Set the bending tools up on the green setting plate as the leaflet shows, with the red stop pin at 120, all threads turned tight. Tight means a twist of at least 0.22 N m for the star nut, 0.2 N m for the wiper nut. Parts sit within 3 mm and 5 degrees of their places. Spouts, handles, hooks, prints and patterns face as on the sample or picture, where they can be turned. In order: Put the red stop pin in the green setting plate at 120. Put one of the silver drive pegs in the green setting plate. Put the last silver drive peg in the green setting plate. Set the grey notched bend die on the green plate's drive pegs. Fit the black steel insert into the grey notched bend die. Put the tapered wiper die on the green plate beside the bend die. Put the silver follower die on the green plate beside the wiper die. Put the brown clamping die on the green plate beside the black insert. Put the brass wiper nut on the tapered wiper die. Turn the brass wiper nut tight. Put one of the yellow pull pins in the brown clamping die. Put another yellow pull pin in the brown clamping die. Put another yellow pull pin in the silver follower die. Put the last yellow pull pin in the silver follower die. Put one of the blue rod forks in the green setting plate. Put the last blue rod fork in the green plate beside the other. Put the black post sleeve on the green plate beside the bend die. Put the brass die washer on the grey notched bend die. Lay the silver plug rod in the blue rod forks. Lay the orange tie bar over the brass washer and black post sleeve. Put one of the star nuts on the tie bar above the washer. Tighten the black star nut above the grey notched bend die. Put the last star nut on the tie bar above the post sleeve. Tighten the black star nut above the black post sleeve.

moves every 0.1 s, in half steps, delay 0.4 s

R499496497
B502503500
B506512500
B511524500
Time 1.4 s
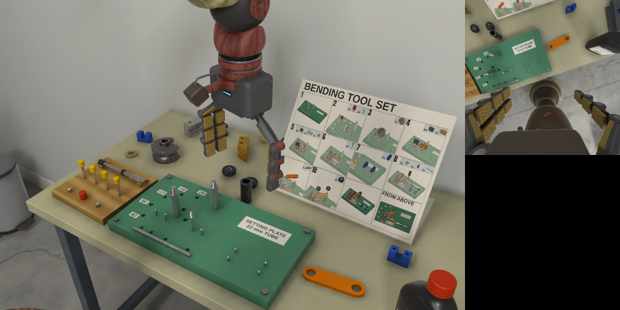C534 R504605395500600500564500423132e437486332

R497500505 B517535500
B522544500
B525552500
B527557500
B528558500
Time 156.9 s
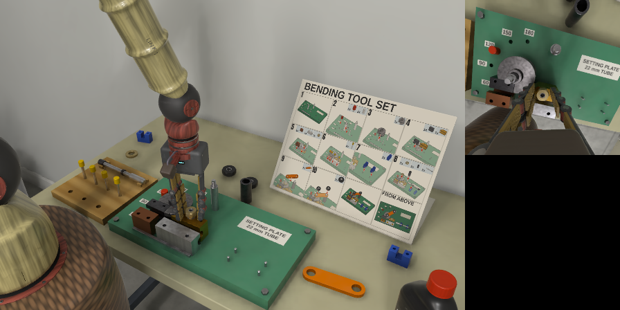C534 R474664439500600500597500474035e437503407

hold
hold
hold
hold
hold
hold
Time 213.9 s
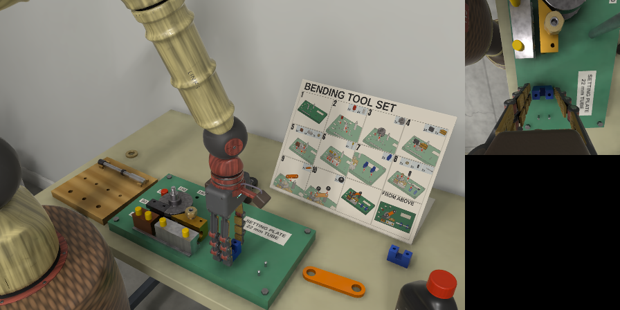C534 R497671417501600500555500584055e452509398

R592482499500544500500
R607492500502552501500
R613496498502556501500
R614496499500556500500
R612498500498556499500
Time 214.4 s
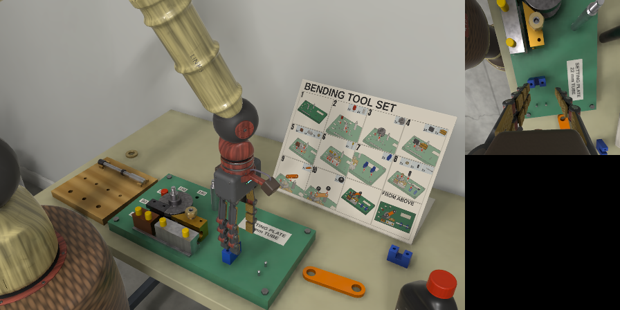C534 R504662417501600500566499576057e451506396

R612498500499556497500
R612498500501558498500
R612502500501558498500
R612508500499556497500
R612514500499556497500
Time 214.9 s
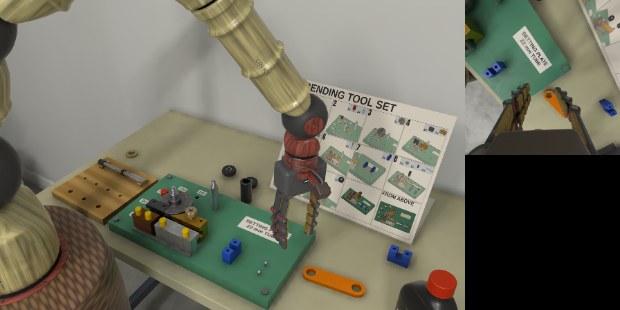C534 R538661417499600500596501530058e471517397

R611518502501556498500
R609520501501554498500
R598518500500550496500
R582516501500542496500
R553508502499528497500
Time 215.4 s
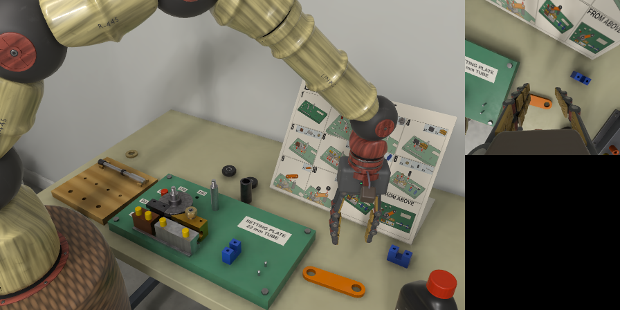C534 R565663417499600500598501482058e486530398

R526502502499514497500
R506498501
hold
R496496500501500498500
hold
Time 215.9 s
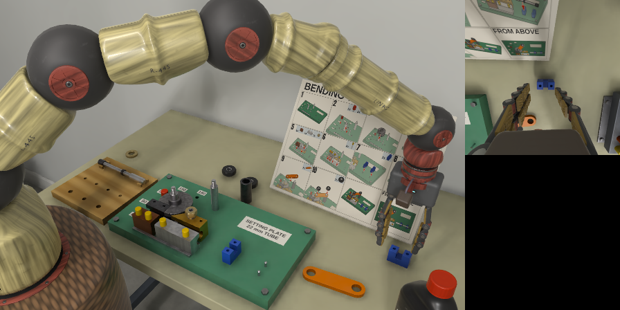C534 R590669417499600500582501443058e500549398

hold
R499500502
R499504502
R499514502500502500500
R500524500
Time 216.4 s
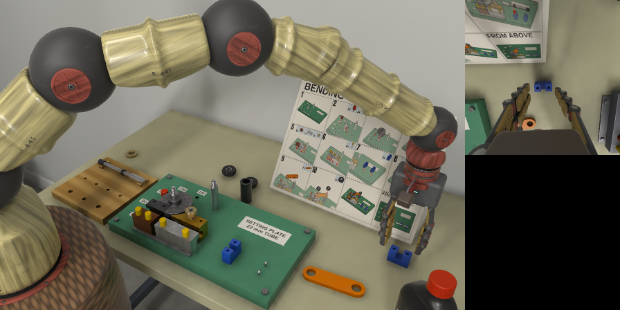C534 R591669417500600500582500442058e500549398

R500530500
R498528499500500500460
R497518501501500498460
R496508500501500498460
hold
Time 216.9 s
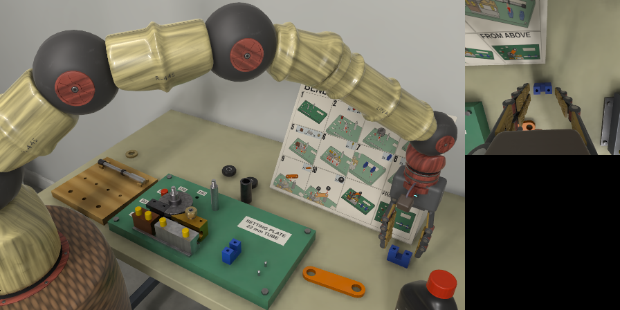C534 R591673417500600500581500442058e501552398

R496496498500500500460
R498496499500500500460
R497496501500500500490
R497496501500500500490
R497496501500500500490
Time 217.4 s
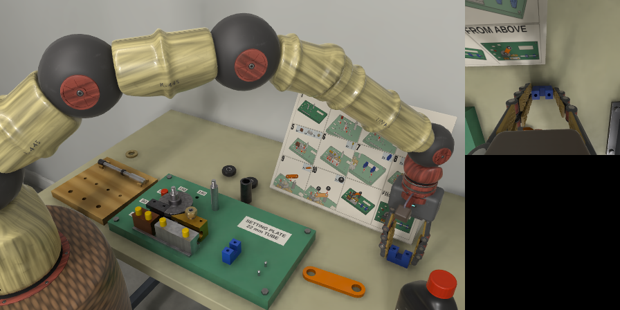C534 R591678417500600501581500442046e502555398

hold
hold
hold
hold
hold
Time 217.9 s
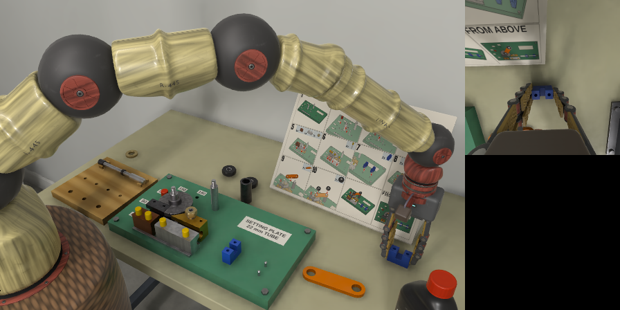C534 R591678417500600500581500442046e502555398

hold
R496496500
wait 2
R496488500
R496478500
R487458498500494500500
R471444495500484500500
R444434492498468499500
R414436488500452500500
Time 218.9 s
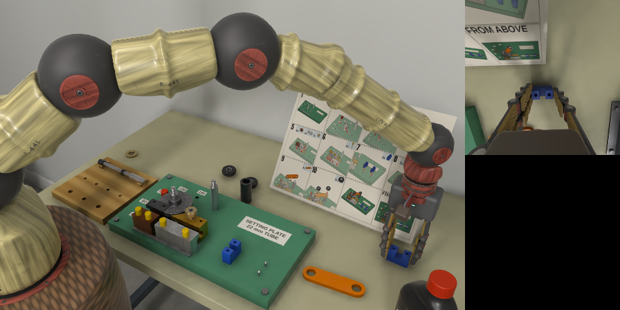C534 R591676417500600501581500442045e502554398

R393452487500440500500
R386468483499434502500
R383486484498430504500
R385494485499430502500
R383498484499432502500
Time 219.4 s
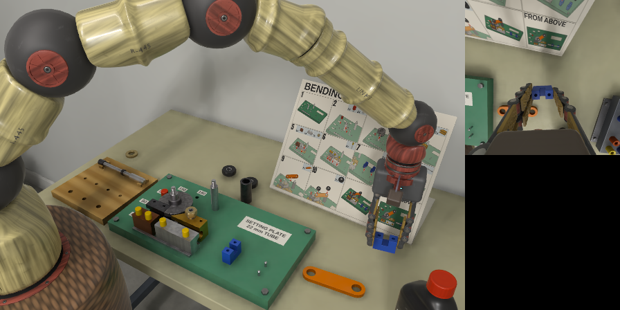C534 R578664415501600501594499466045e493538397

R383494484499432502500
R380494485499432502500
R383496484499432502500
R387496484499434502500
R395496486499438502500
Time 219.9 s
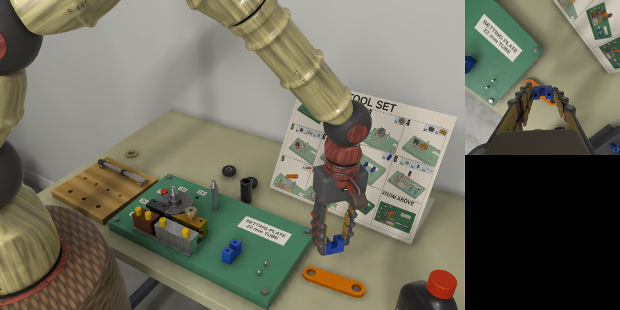C534 R544662410501600500594499534045e472517394

R419504488499452502500
R444514492499468502500
R470516496501482503500
R489514499
R498506499
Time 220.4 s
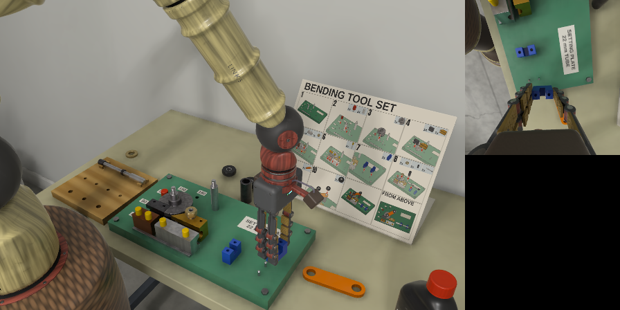C534 R517662407501600500561499579045e457508391

hold
hold
hold
R498498499
R498500499500502500500
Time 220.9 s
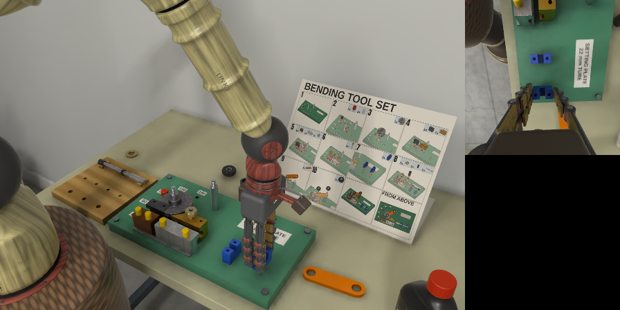C534 R513666406500600500554500584045e458510392

R498500499
R498500499
R498502499
R498504499
R498504499
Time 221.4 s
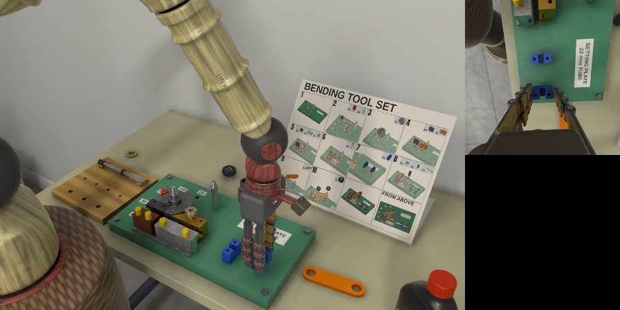C534 R513667406500600500555500583045e458510392

R498506499
R497506501
R497506501
R498506499
R498504499
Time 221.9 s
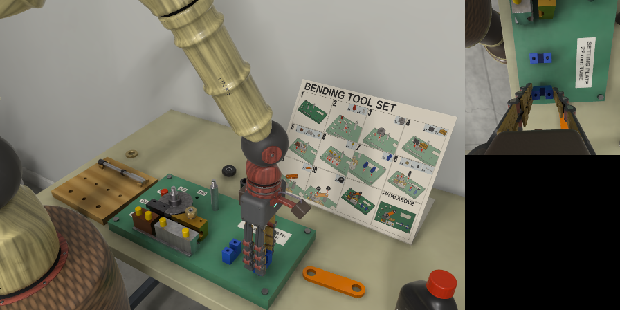C534 R513668406500600500555500583045e460511392

hold
hold
hold
R498498499498500499510
R498498499498500499508
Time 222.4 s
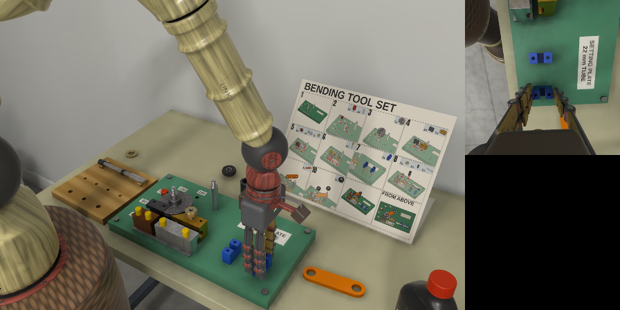C534 R514671406500600501555500583045e461512392

hold
hold
hold
hold
hold
hold
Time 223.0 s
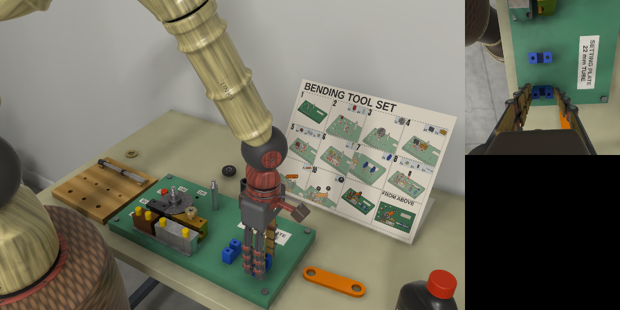C534 R514671406500600500555500583055e461513393

R496490500
R497480501500500500489
R497464505
R496454513
R495454538500502500500
R493462564500504500500
R489478589500504500500
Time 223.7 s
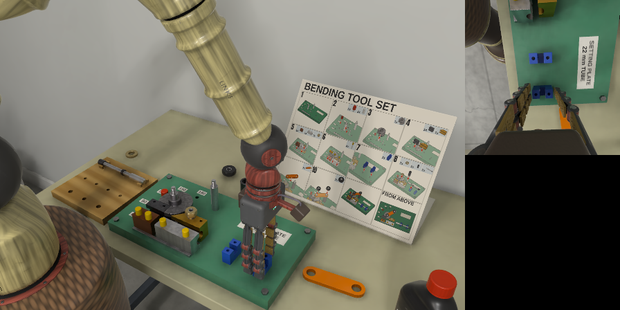C534 R513669406500600500555500583054e460511392

R487490606502504501500
R487496612502504501500
R488496613502504501500
R487498612502506501500
R487498612
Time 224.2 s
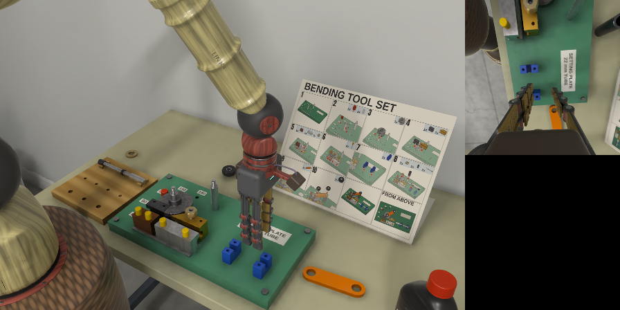C534 R512660422501600499557500582043e454508400

R487498612503504499500
R488498608503506499500
R491498598
R492498583502504501500
R496500554
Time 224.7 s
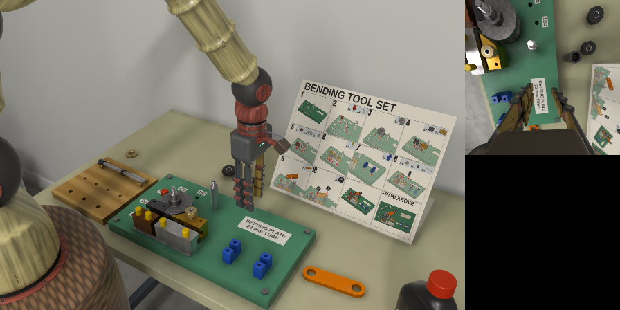C534 R509660452500600499561501579043e454512415

R496502525
R499498506503500499500
hold
hold
hold
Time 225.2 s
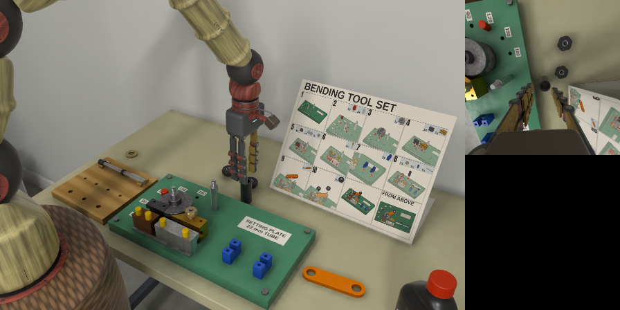C534 R507660473500600499564501577043e454516424

hold
hold
R503498495
hold
hold
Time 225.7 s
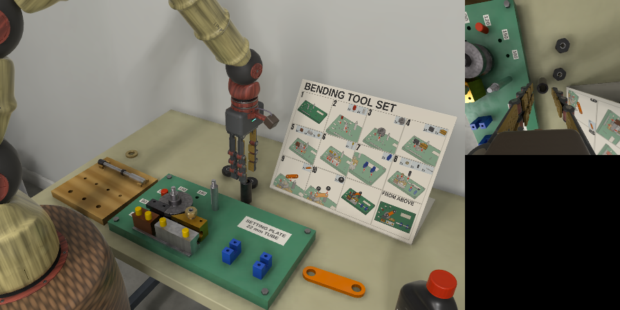C534 R507660474500600500564500577043e453516425

hold
R499502497
R499510497
R499522497
R499530497
R499534497
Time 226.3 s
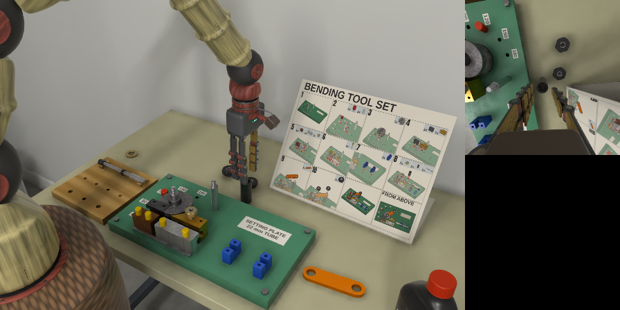C534 R507661474500600500564500577043e454516425

R499532497500500500460
R497524496500500500460
R499512497503500499460
R499502497
R499498497500500500500
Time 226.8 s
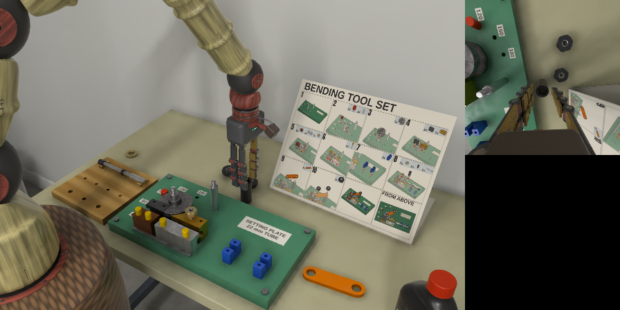C534 R507667474500600500564500577043e456520427

R499496497500500500462
hold
hold
hold
hold
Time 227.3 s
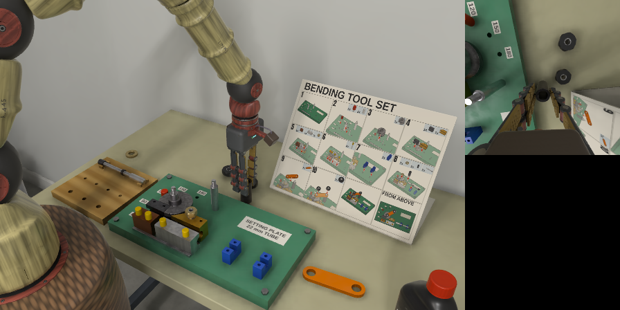C534 R507671474500600500564500577030e457522428

R499488497
R499476497
R501452498
R501432498
R501416498
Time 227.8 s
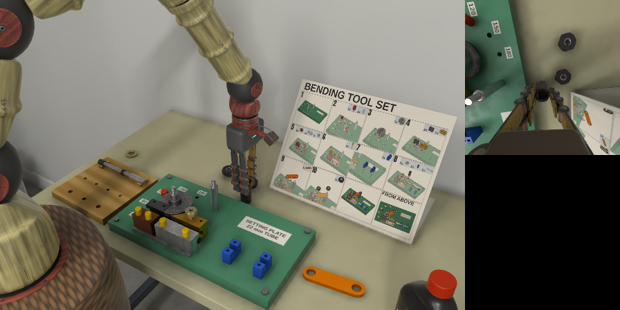C534 R507671474500600500563500577029e457522428

R497412496
R491412491
R480416481
R462426465
R445440453
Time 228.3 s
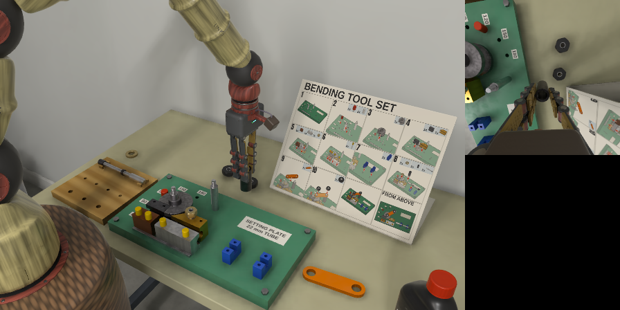C534 R507657474501600500564499577029e451512422

R437464444
R437484444
R449498454
R466502470
R483508485
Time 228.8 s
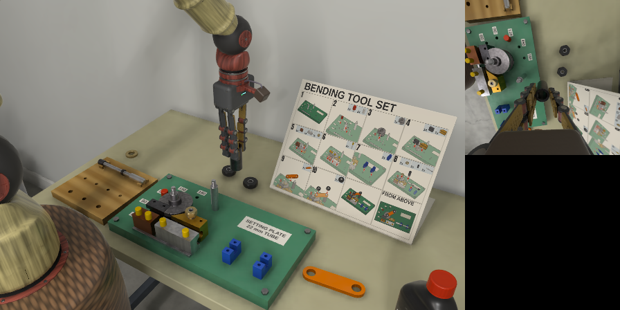C534 R498638466501600501564499577029e438500410

R495508493
R498504495
hold
hold
hold
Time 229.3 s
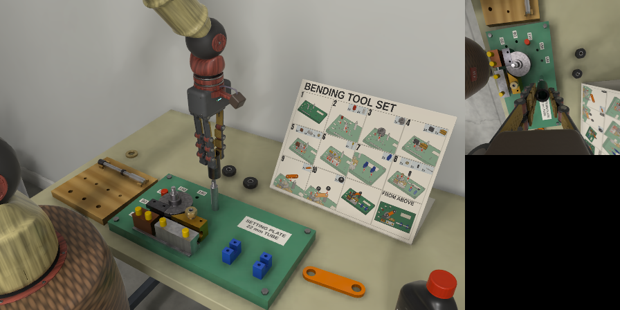C534 R488639458501600500564499577029e433498406

R499498497
R496500498
R496500498
R497500496
R497502496
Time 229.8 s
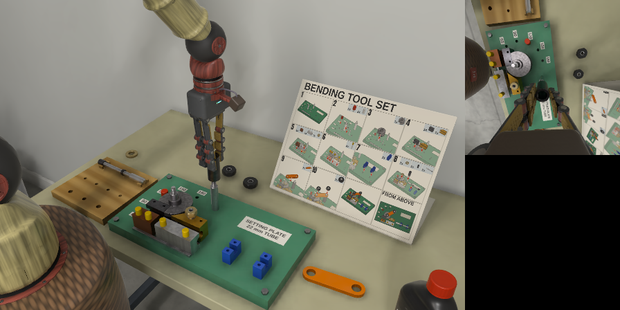C534 R488640458500600500564500577029e433498406

R499504497
R499506497
R502506496
R500508496
R499508497
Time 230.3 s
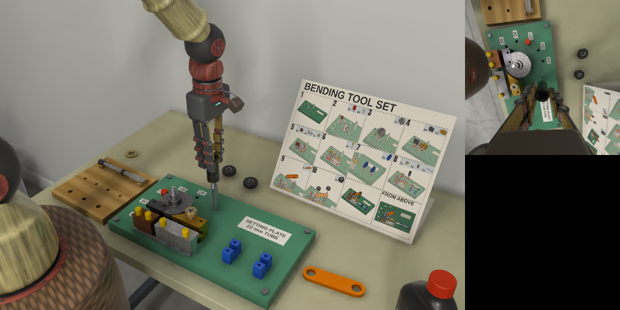C534 R487641458500600500564500577029e433498407

R499508497
R499508497
R499506497
R499506497
R500506496
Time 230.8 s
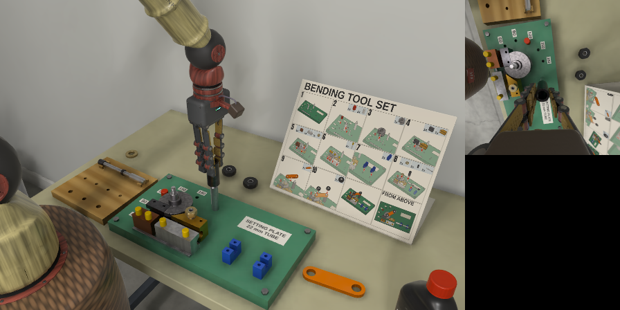C534 R487645458500600500564500577029e435500408

R500508496
R499510497
R499514497
R499518497
R500522496
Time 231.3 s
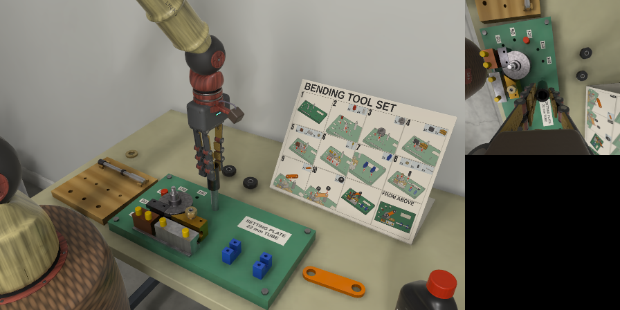C534 R487647458501600500563499577029e436501409

R500526496
R499528497
R499528497
R499528497
R500524496500500500500
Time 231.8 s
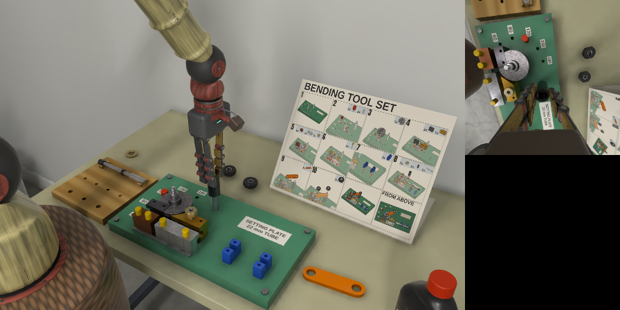C534 R487653458501600500563499577029e438503412

R500518496
R500512496
R497508496
R497504496
R500502496
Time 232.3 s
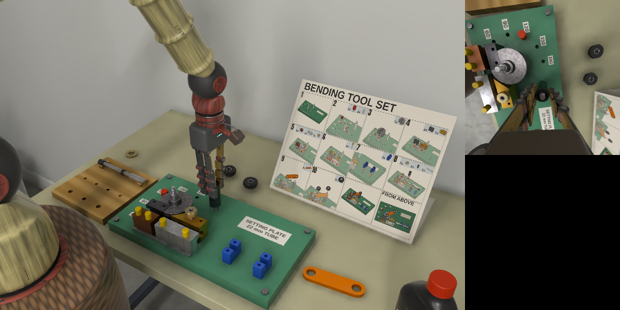C534 R487661458500600500563500577029e442507415

hold
hold
R497498496500500500510
hold
hold
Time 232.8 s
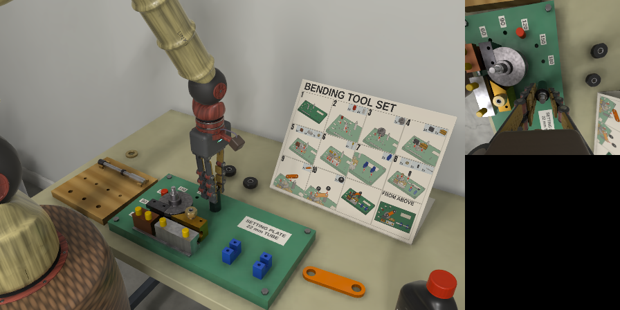C534 R487664458500600500563500577029e444509417

hold
hold
hold
hold
hold
R502486496
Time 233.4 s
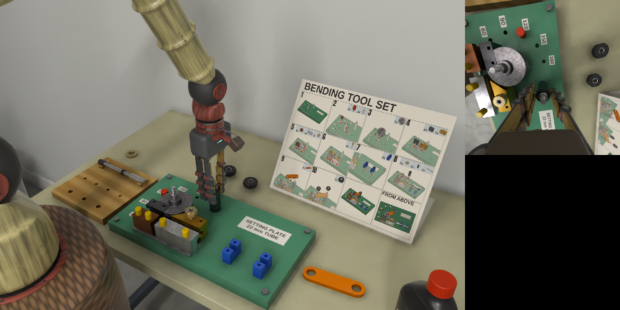C534 R487664458500600500564500577039e444509417

R499474497
R499454497
R496440498500500500512
R492434507
R482440518
R465460538
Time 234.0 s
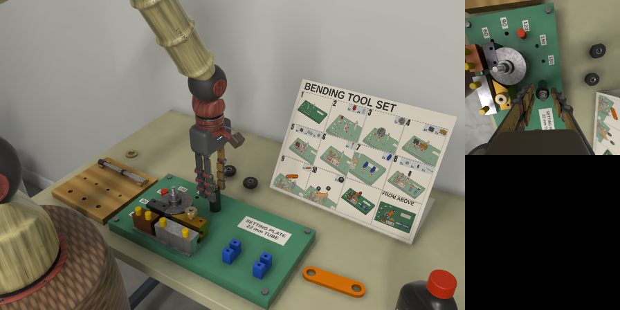C534 R487660458500600500564500577039e442507415

R447480556
R435494568
R429498574
R428504578
R428512578
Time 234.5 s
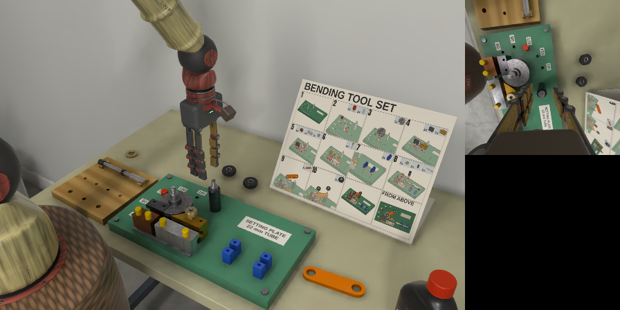C534 R481648464501600500564500577048e435501412

R428522578
R427532575
R428536578
R428538578
R428538578
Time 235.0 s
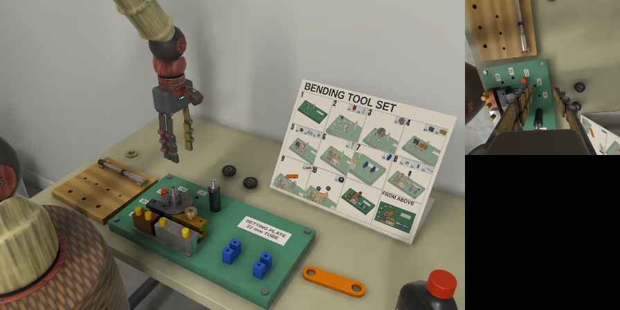C534 R463650485501600499564500577051e428503422

R426538577
R428538578
R428540576
R428540576
R429538574
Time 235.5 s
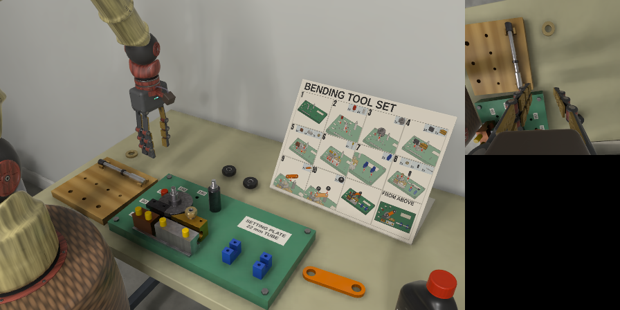C534 R442661508501600499564500577051e421514442

R437534567
R449530553
R468522533
R485510517
R496502504
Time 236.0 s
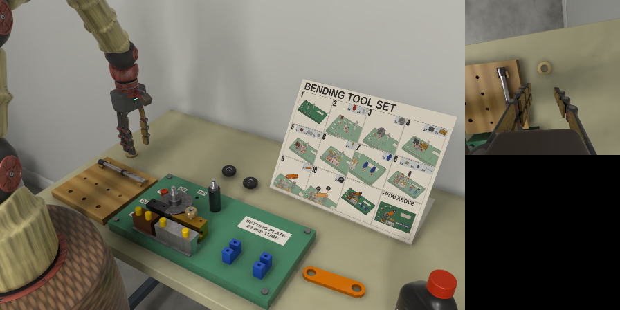C534 R425671527501600499564500577051e414524454

hold
hold
R498502499
R498510499
R498520499
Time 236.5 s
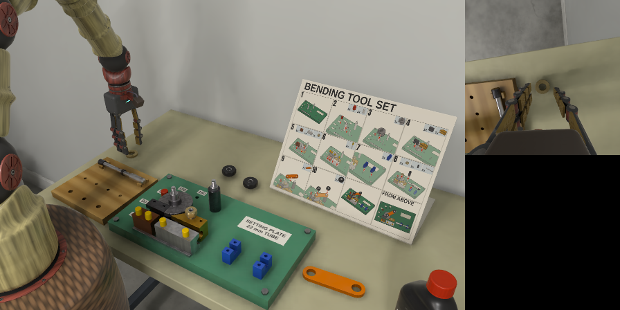C534 R419675534500600500564500577051e411531461

R498524499500500500460
R498520499500500500460
R499512497500500500460
hold
R500498496503500499460
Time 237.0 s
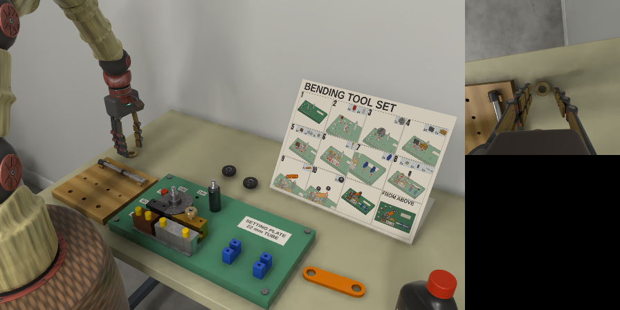C534 R418679534500600500564500577051e411533462

R499496497502500501460
R499498497500500500490
R499498497500500500490
R499498497500500500490
hold
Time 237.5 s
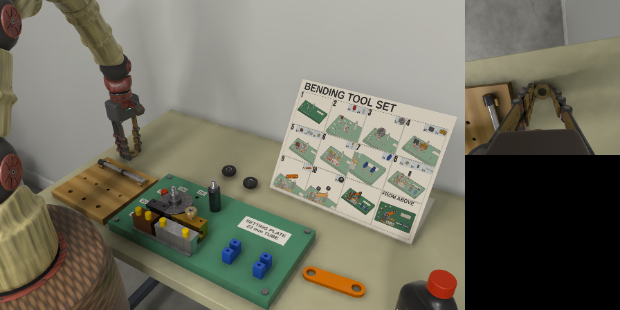C534 R418681534500600500564500577037e411535463

hold
hold
hold
hold
R502494496
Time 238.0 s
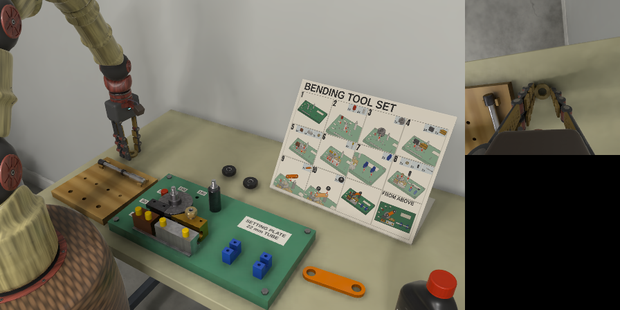C534 R418681534500600500564500577036e411535463

R502490496
R502482496
R504472493
R510462480
R518458464
R530456444
R539458426
R545458415
